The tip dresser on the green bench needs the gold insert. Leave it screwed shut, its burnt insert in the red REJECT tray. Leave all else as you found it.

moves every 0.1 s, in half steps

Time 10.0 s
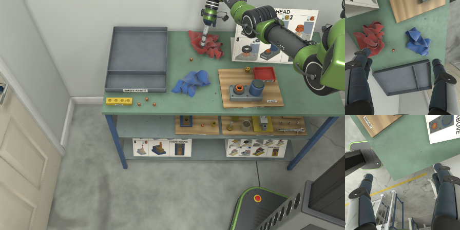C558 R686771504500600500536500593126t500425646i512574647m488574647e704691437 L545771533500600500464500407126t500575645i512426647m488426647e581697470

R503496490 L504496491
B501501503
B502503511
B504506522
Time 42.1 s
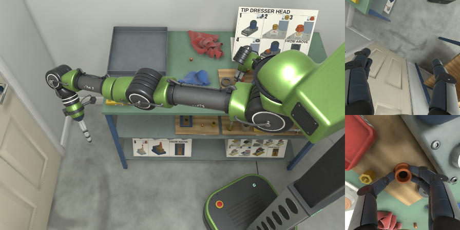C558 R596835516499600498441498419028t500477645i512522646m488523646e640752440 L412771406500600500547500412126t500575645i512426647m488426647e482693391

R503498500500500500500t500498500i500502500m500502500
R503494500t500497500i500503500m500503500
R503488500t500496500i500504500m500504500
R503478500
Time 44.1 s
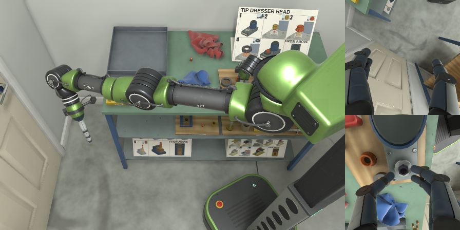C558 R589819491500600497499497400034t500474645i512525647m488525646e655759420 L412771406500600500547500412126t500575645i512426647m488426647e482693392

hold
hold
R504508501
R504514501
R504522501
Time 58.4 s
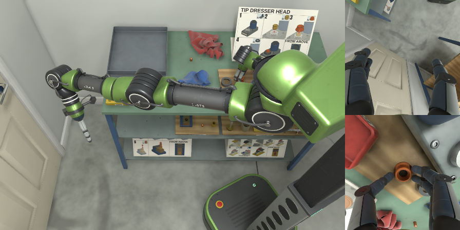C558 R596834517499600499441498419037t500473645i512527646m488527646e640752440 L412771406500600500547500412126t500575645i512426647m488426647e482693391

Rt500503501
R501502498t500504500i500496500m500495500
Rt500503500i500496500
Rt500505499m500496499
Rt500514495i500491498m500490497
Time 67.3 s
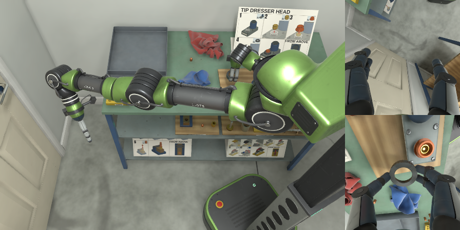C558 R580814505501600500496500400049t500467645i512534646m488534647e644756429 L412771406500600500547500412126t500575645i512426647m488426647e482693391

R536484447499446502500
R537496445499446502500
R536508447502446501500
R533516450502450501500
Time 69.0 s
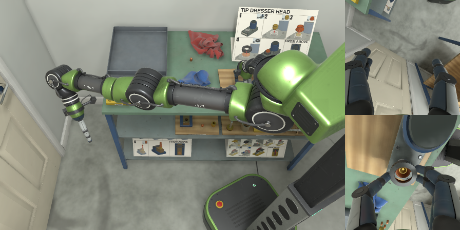C558 R589818491500600500545500411049t500467645i512534646m488534647e660759416 L412771406500600500547500412126t500575645i512426647m488426647e482693392

R503530500
R503528500
R503524500
R504518498
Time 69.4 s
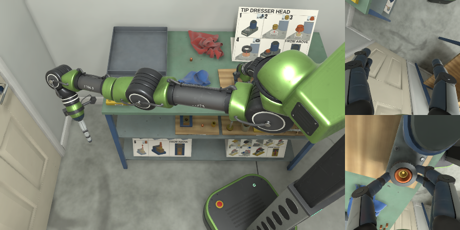C558 R589822491500600500545500411049t500467645i512534646m488534647e660759416 L412771406500600500547500412126t500575645i512426647m488426647e482693392

R503512500500506500500
R504506498500530500500
R503502500500560500500
R503500500500584500500
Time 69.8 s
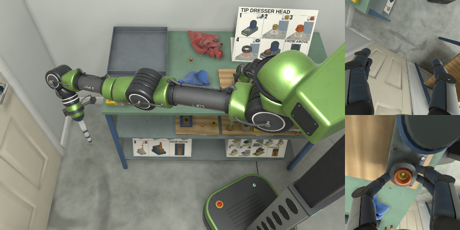C558 R589824491500600500534500406049t500467645i512533646m488534647e659759417 L412771405500600500547500412126t500575645i512426647m488426647e482693391

R503500500500598500500
R503500500502602501500
R503500500503598500500
R503498500503574500500
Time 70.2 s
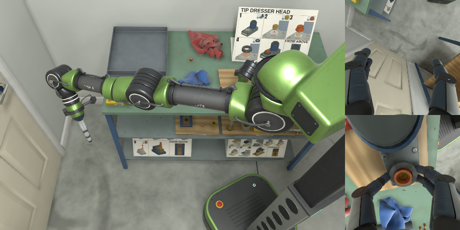C558 R589825491499600499483499401049t500467645i512533646m488533647e654758420 L412771406500600500547500412126t500575645i512426647m488426647e482693392

hold
hold
hold
hold
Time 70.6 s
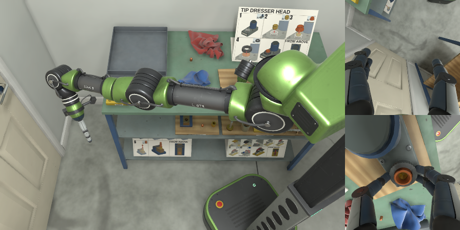C558 R589825491500600500465500406049t500467645i512533646m488533647e651758422 L412771406500600500547500412126t500575645i512426647m488426647e482693392

hold
Rt500513497i500489498m500489498
R502500501500502500500t500504499i500496499m500496499
Rt500499500i500501500m500501500
R502498501500498500500t500498500i500502500m500502500
R501498498500484500500t500497500i500503500m500503500
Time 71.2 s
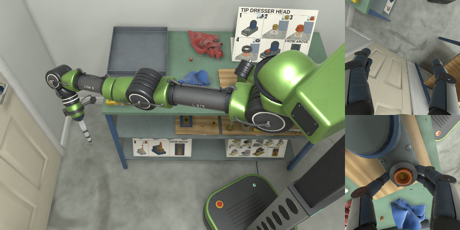C558 R589825491500600500464500407053t500465645i512536646m488535647e651758422 L412771405500600500547500412126t500575645i512426647m488426647e482693392

R501498498500468500500t500496500i500504500m500504500
R503496492500458500500t500489500i500511500m500510500
R505492486500452500500i500509500
R506490482500450500500i500506500m500506500
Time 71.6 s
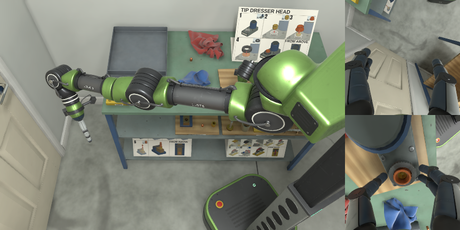C558 R589824490500600500482500402070t500456645i512544647m488543647e654759420 L412771406500600500547500412126t500575645i512426647m488426647e482693392

R510490480502450501500
R526492477502462501500t500499501
R544496473
R554498463
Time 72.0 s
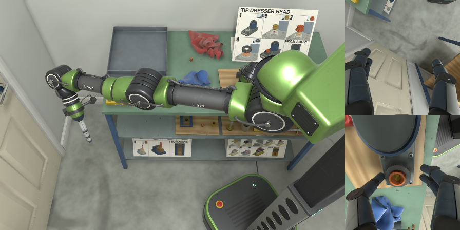C558 R591823487500600501504501400076t500452645i512546647m488545647e660759415 L412771405500600500547500412126t500575645i512426647m488426647e482693392

R552500449
R534500436t500503500
R513500428t500504500
R487500429t500505500
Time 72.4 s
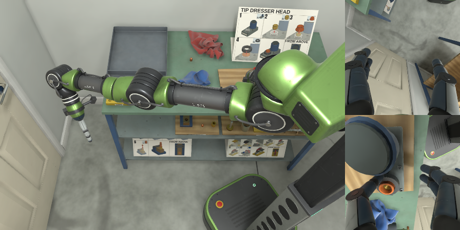C558 R598823479500600501505501400078t500450646i512546647m488545647e668759409 L412771406500600500547500412126t500575645i512426647m488426647e482693392

R462500436497500500500t500506500
R441502455t500505500
R426502476
R428502505
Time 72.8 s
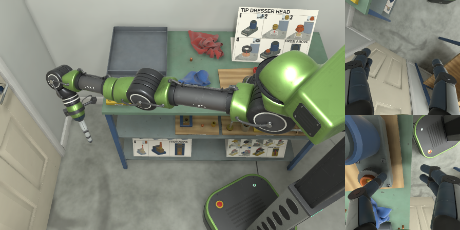C558 R591823471500600501505501400070t500458645i512546647m488545647e667759410 L412771405500600500547500412126t500575645i512426647m488426647e482693391

R434500526t500498500
R450498548t500496500
R468498561t500493500
R494498570t500491500
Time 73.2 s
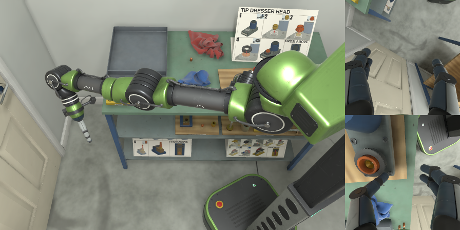C558 R582823476500600499506499400067t500461645i512546647m488545647e658759415 L412771405500600500547500412126t500575645i512426647m488426647e482693391

R520500571t500489500
R544500562t500489500
R559504545t500492500
R550502526
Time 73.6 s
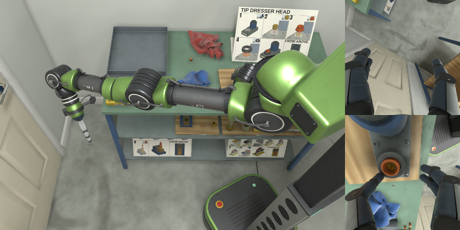C558 R585823486500600500506500400079t500449645i512546647m488545647e657759417 L412771406500600500547500412126t500575645i512426647m488426647e482693392

hold
Rt500502500
Rt500504500
Rt500505500
